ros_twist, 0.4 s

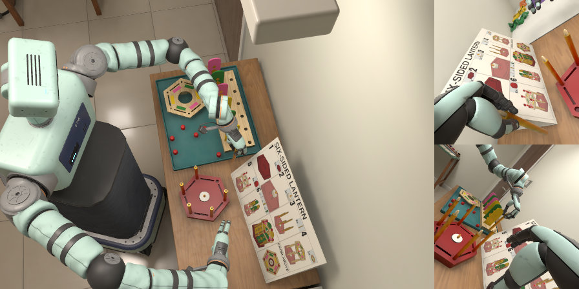R 584 -161 200, -3 32 -95, 7 94 32, 81, tips 13 -10 103, 18 89 104, 3 90 105. L 568 150 182, 1 0 -100, -87 50 -1, 6, tips 12 -29 104, 20 -47 106, 6 -49 105. Base. Camera 601 -368 1439, -7 38 -92, 97 23 2

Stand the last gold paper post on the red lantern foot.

right_twist: {linear: {x: 0.000, y: -0.001, z: 0.000}, angular: {x: 0.00, y: 0.00, z: 0.00}}
right_gripper: {position: 0.081}
right_thumb: {thumb_x: 0.000, thumb_y: 0.000, thumb_z: 0.000}
right_index: {index_x: 0.000, index_y: 0.000, index_z: 0.000}
right_middle: {middle_x: 0.000, middle_y: 0.000, middle_z: 0.000}
left_twist: {linear: {x: -0.100, y: -0.165, z: -0.060}, angular: {x: 0.00, y: 0.00, z: 0.00}}
left_gripper: {position: 0.003}
left_thumb: {thumb_x: 0.003, thumb_y: 0.001, thumb_z: 0.002}
left_index: {index_x: 0.000, index_y: 0.000, index_z: 0.000}
left_middle: {middle_x: 0.000, middle_y: 0.000, middle_z: 0.000}
cmd_vel: {linear: {x: 0.000, y: 0.000}, angular: {z: 0.000}}
